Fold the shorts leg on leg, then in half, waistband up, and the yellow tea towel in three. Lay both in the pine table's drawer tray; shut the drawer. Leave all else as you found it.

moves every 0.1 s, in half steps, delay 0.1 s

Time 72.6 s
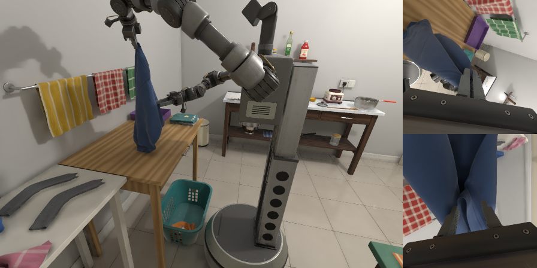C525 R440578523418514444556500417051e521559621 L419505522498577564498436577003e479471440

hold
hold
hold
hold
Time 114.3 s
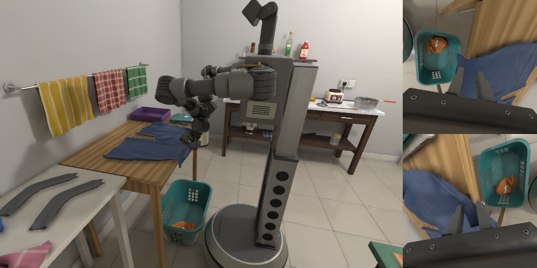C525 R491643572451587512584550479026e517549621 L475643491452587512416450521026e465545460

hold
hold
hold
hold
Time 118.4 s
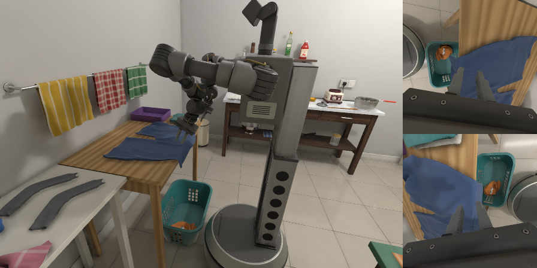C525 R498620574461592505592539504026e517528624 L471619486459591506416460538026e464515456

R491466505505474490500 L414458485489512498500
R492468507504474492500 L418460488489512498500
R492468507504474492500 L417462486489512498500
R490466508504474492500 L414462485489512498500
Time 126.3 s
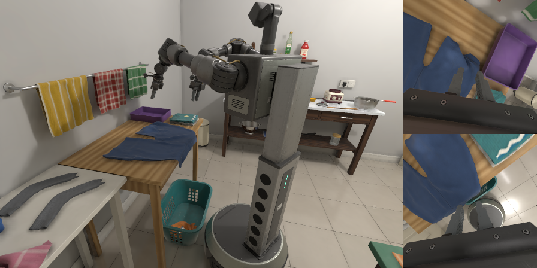C525 R490589582480598495563517576026e559504608 L417588592465593513503487599026e460509526

R480500479500494500500 L498498494 B500500487
R480500479500494500500 L496498493 B500500489
R480500479500494500500 L495500491500498500500 B500500489
R482500483501494502500 L495500491 B500500490
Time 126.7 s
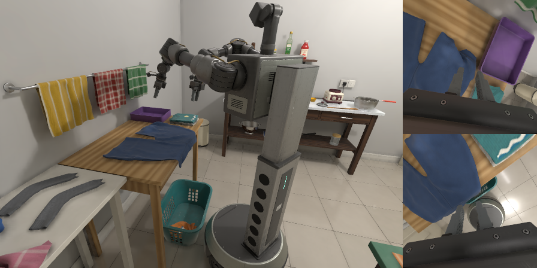C525 R490589581480598494562517576026e560504604 L421587597465593514506487599026e461509530

R487500486 L496500495 B500500491
R487498486500496500500 L496500495 B500500493
R487498487 L496500493500498500500 B500500494
R488500489500496500500 L495498491 B500500496
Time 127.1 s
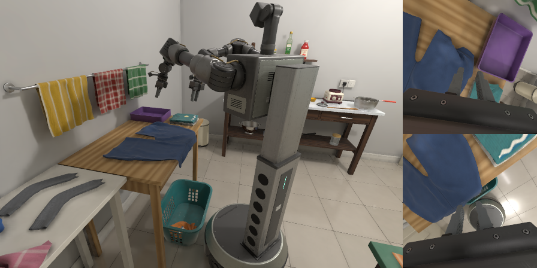C525 R489589581480598494562517577026e560504602 L423588600465593514508487599026e461509532

R490500491 L495500491 B500500497
R493500492500498500500 L495500491
R496500495 L496500493500498500500
R499500496500498500500 L496498495
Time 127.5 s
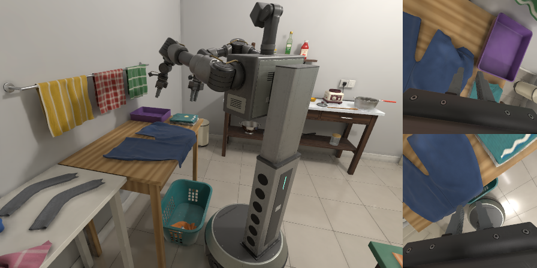C525 R488589580480598494561517577026e559505600 L423588600466593515508487599026e460508532

R499500496 L496500495
L498500494
hold
hold
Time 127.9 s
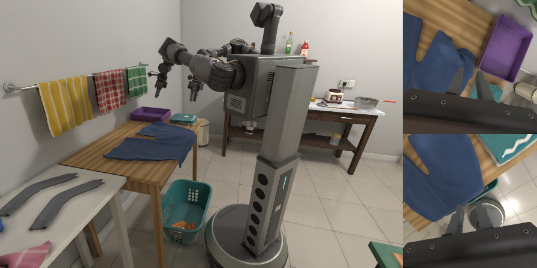C525 R488589579480598494560517578026e559505600 L422588599465593514507487599026e459508531

hold
hold
R500504500 L500504500
R500516500e500516500 L500514500e500516500
R500530500e500530500 L500530500e500530500
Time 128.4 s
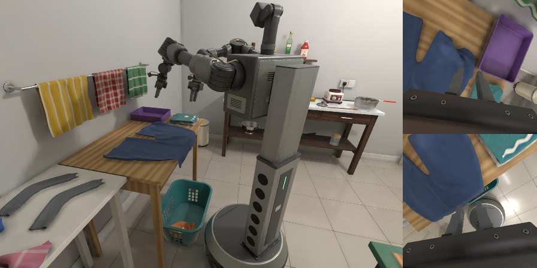C525 R488590579480598494560517578026e559505600 L422588599465593514507487599026e459508531

R500544500e500544500 L500546500e500544500
R500552500e498550501 L500554500e498548501
R500552500e498550501 L500550500e498548501
R500544500e500544500 L500542500e500542500
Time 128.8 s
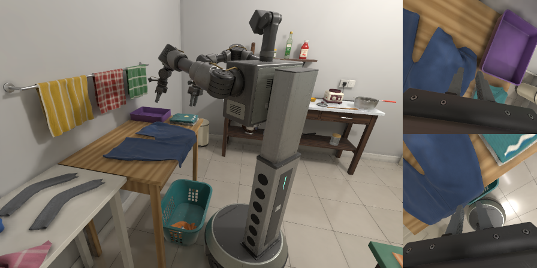C525 R488599579480598494560517578026e558513600 L422598599465593514507488599026e459516531

R500544500e500544500 L502542499e500544500
R502542499e500542500 L502542499e500544500
R502540499e500542500 L500542500e500542500
R500540500e500542500 L500540500e500542500
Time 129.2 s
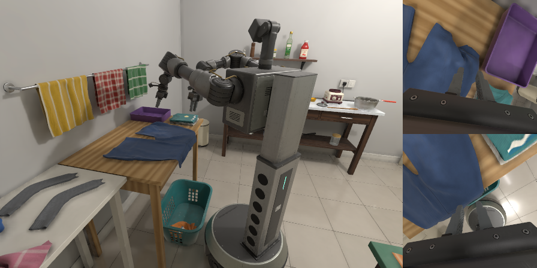C525 R488608579480598494560517578026e558522600 L422606599465593514507487599026e459525531

R500544500e500544500 L500542500e500544500
R500544500e500544500 L500542500e500544500
R500542500e500542500 L500542500e500542500
R500538500e500540500 L502540499e500540500
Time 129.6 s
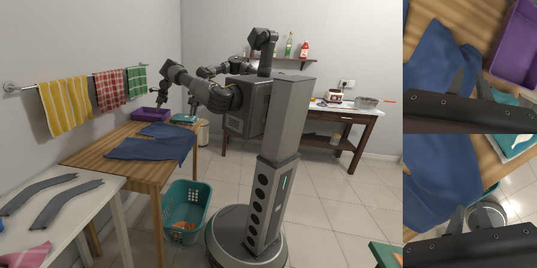C525 R488617579480598494560517578026e558531600 L422615599465593514507487599026e459534531

R500534500e502538499 L500534500e502538499
R501524497e501530497 L500524500e502530499
R502510499 L500510500
hold
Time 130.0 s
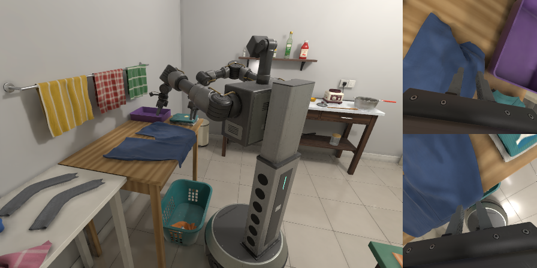C525 R487623579480598494560517578026e559538600 L422621599465593514507487599026e459541531

hold
R500502500
hold
R500502500500500500518 L500502500500500500516
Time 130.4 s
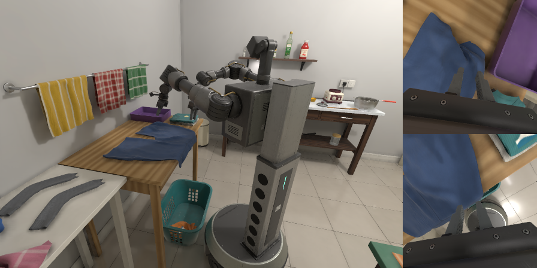C525 R488623579480598494560517578026e559538600 L422621599465593514507487599026e459541531

R500506500501500497500 L496504501499504503500
R499512503501500496500 L487510505499510503500
R496522506502498493500 L475522508498518505500e495528504
R492532509502498489500 L463534510494524508500e496540506
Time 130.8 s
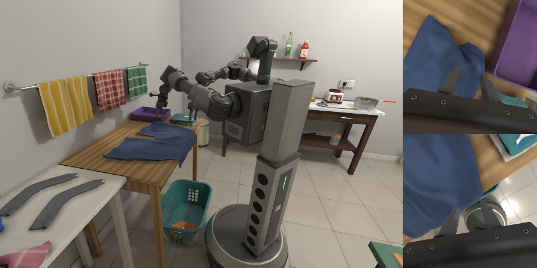C525 R487625579482598494561516578044e558539599 L421623600465592515512488599042e459542531

R492538509506498485500 L458540512493528511500e498542507
R492538509506498485500 L456538513494530513500e498540507
R495536510506498485500 L458538512496530512500e495546504
R493538511504498486500 L460538514496530512500e498550505
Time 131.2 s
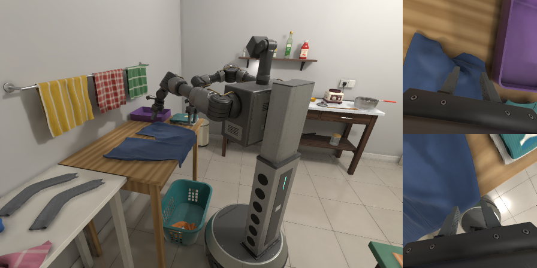C525 R486632581492600497560507579044e551543593 L412630602461590518531494595042e459550533

R494534508504498488500 L464534512495526510500e503546508
R494526508503498490500 L470528510496520508500
R498516505 L481516506498512505500
R501506502501500497500
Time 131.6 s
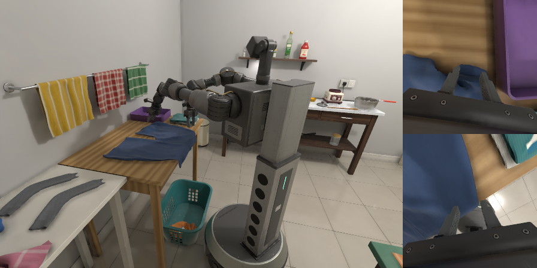C525 R485638583500600499559501580044e545548585 L405637604459589522547500588042e459559535

L501498502
hold
hold
R500506500 L500506500
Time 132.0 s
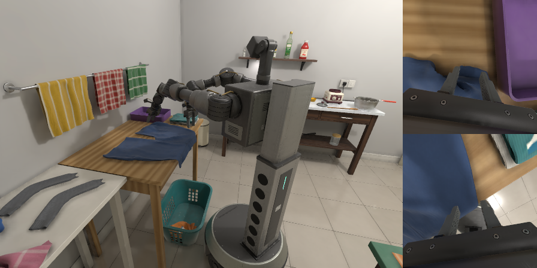C525 R485638583500600500560500580044e544549583 L405637604459588522548500588042e460561535

R498510501 L498510501
R498518501 L499518503
R496522501 L497522503
R498524501 L497526503
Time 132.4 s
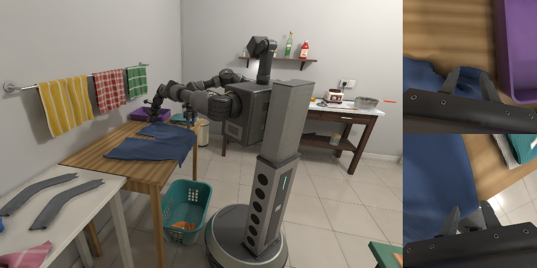C525 R484640583500600500560500580044e544550583 L404639605459588522548500588042e461563536

R497524503 L495524504
R497524503 L497526503
R497524503 L497524503
R498520501 L496520501
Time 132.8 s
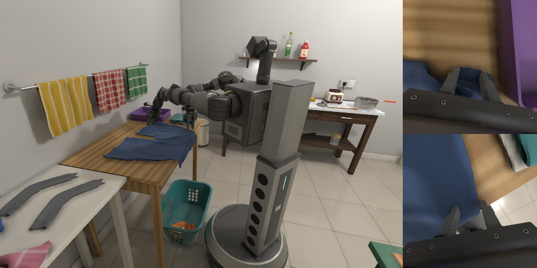C525 R484646584500600500560500580044e543554582 L404645605459589522548500588042e464568538

R498514501 L499514503
L501508502
hold
hold
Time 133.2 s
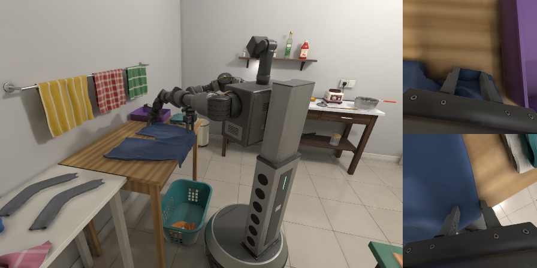C525 R483648584500600500560500580044e542557581 L403647606459589522548500588042e466573540

hold
R500504500 L500504500
R500506500 L500506500
hold
hold
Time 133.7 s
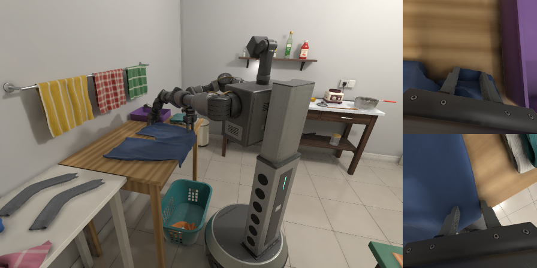C525 R483649584500600500560500580044e542557581 L403648606459588522547500588042e467573540

R500504500500500500488 L500504500500500500490
hold
hold
hold
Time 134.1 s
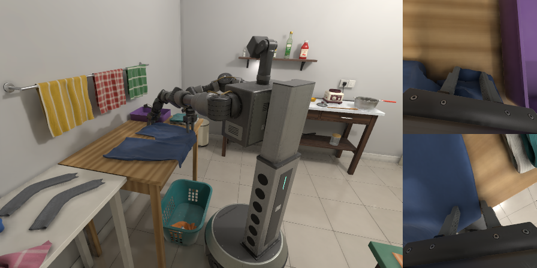C525 R483649584500600500560500580044e542557582 L403648606459588522547500588040e467573540

L499504498
hold
hold
hold
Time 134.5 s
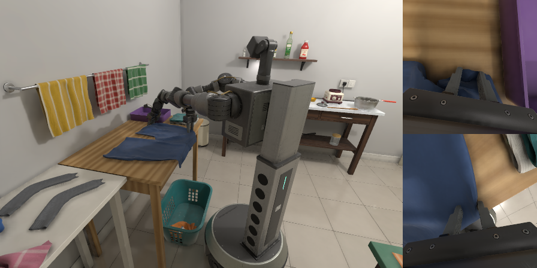C525 R483649584500600500560500580033e542557582 L403648606459588523547500588032e466573540

R501504502500500500490 L499504498500500500490
hold
hold
R503504501501500497497
L500504500498500501497
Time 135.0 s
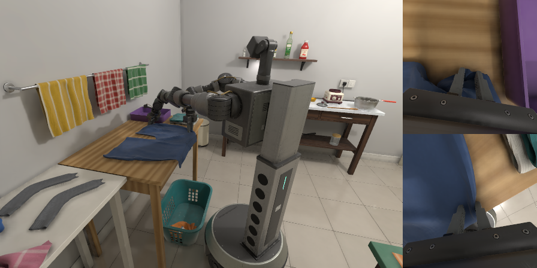C525 R483649584499600500560501580023e542557582 L403648606459588523548499588023e465573539

hold
hold
hold
R500504500500500500492 L499504498499500498492
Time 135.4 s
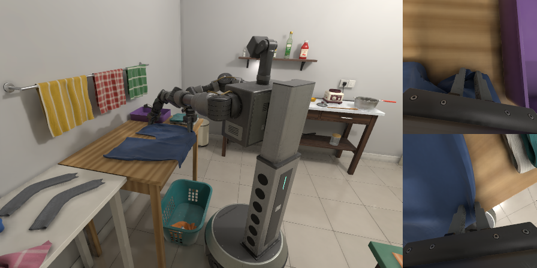C525 R483649584500600500560500580020e542557581 L403648606458588523548500588020e466573539

hold
hold
hold
hold
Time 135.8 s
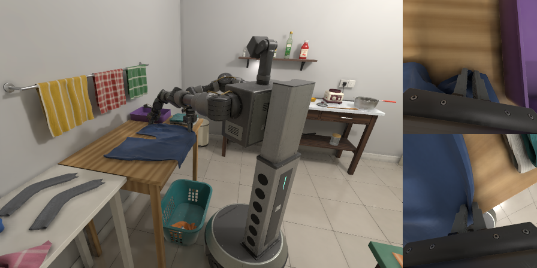C525 R483649584500600500560500580012e542557582 L403648606459588523548499588012e466573539

hold
R501504502499500498494 L500504500498500501494
R501504502499500498494 L500504500498500501494
R501504502502500499495 L500504500500500500494
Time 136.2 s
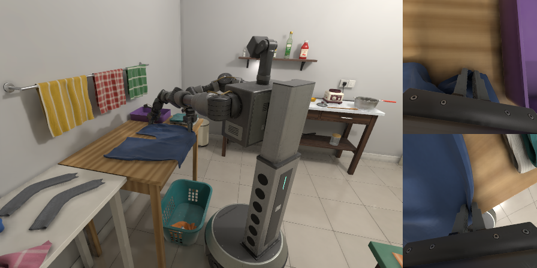C525 R483649584500600500560500580005e542557581 L403648606459588522548500588012e467574540

hold
hold
hold
hold
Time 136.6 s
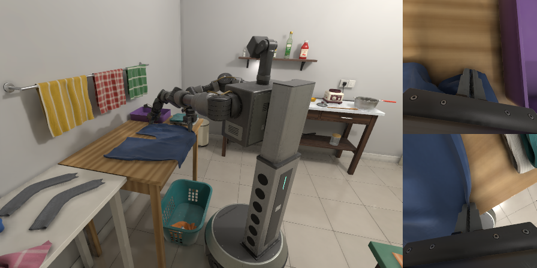C525 R483649584500600500560500580004e542557581 L403647606459588523548500588004e466573539

hold
hold
R502504499
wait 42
R499492498498500501500 L499490498502498499500
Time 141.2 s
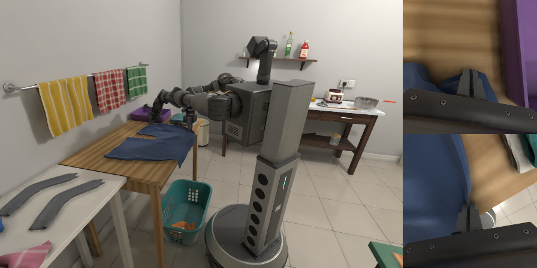C525 R483649584500600500560500580004e542557582 L403647606459588523548500588004e466573539

R498480494496498501500 L499472498506496498500
R496464489495498504500 L497446497510492499500
R494452483494498506500 L499428496513488500500
R495446480494498506500 L498418494515488499500
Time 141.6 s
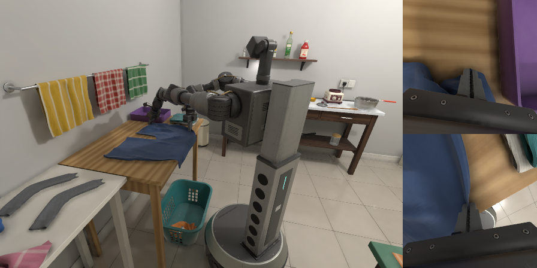C525 R483645583499600498559502581004e543554583 L403643606459588525545496589004e460566536

R495450479492496507500 L498418494516488497500
R493452479492496507500 L496420489516486497500
R490454476492494507500 L496422489516484497500
R491454474492494507500 L497424484515482495500
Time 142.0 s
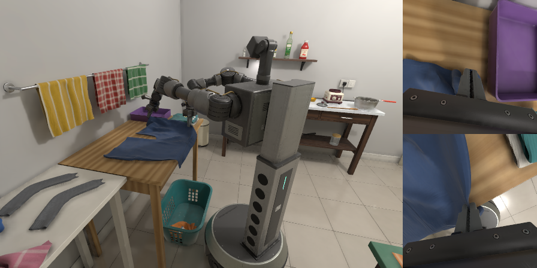C525 R481635579494600493557509582004e546548586 L402626604457585530537486592003e452553527

R490456472491492510500 L495424480514480493500
R490458470491492510500 L493424475514480493500
R487462468490492508500 L493426473515480495500
R486462467490494508500 L492430469517480494500
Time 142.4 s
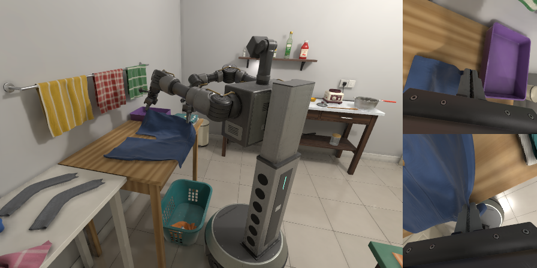C525 R480627574489599488552516584004e548543588 L402613601456584533525476594003e447544519

R485462463489492510500 L490432463517478494500
R485462456487490511500 L488434458517478494500e479462450
R484464453487488513500 L489438455514478493500
R482466449488486515500 L486444446514476493500
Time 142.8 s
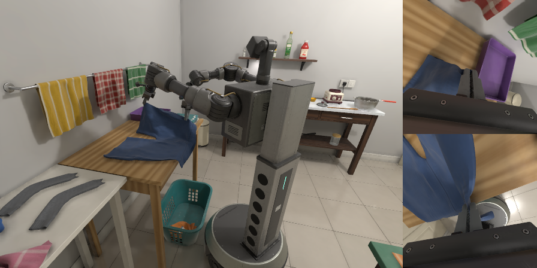C525 R476619566483596479546527585004e550540589 L399597593454581536508463593003e442537509

R481468445486484515500 L484450442513476494500
R480470441486484515500 L482454436513476494500
R482472443487486513500 L483460438511480494495
R486478452489488512500 L486470446509484497500
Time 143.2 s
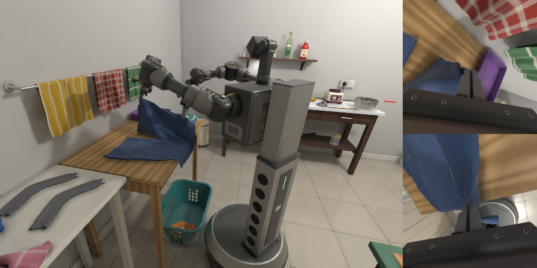C525 R473612555476592468533538586004e551539590 L397586582452580536491454589003e438532497

R490484463492492509500 L490478459508488497500
R495492480496496506500 L494490477
L498496494
L501500502500498500500
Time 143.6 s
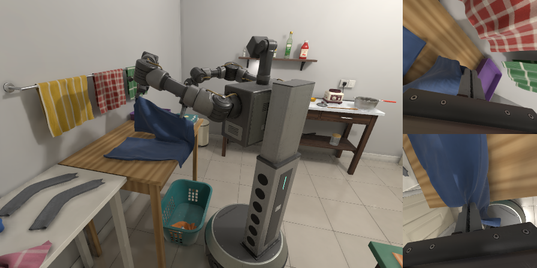C525 R470609547473589462526544586004e551540590 L394582573450579536483450585002e436531488

hold
hold
hold
hold
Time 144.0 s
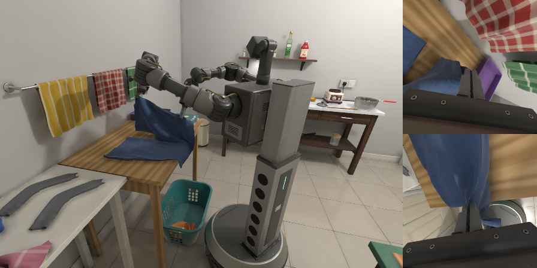C525 R470609547472588462526545586004e551540590 L394582573450579536482450585002e436531489

R500500500
hold
hold
hold
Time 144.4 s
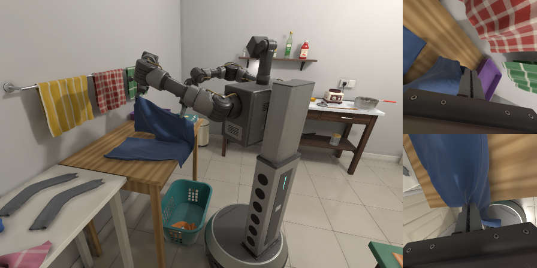C525 R470609547472588462526545586004e551540590 L394582573450579536482450585002e436531489

hold
B500500506
B500500521
L499498496 B500500537
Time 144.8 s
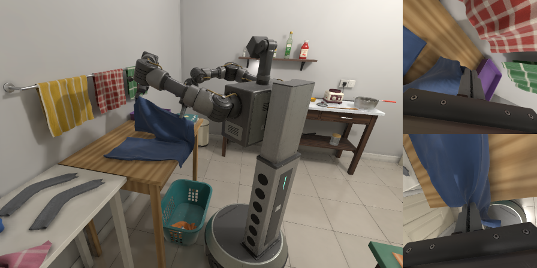C525 R470609547473588462525545586004e550540590 L394582572450579536482450585002e436531488

R498500494 B500500543
L497500492 B500500536
B500500519
R504498507 L505498509
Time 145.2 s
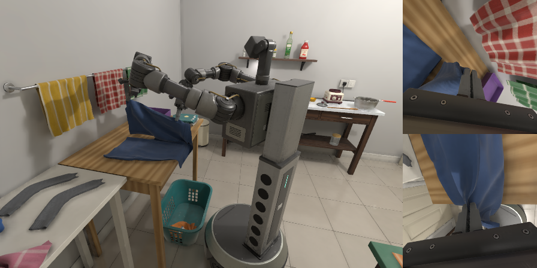C525 R464609533477588459516545588004e539540586 L385582550446579530473450582002e436531471

hold
hold
hold
hold
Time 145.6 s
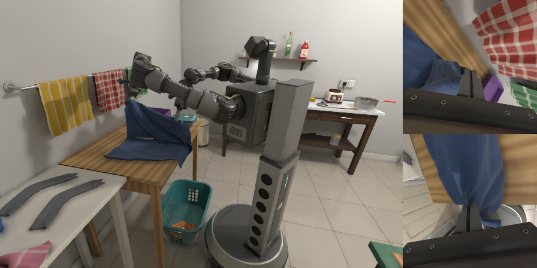C525 R464609534477588459515545588004e538540586 L386582551446579529472450582002e437531471

hold
hold
hold
hold
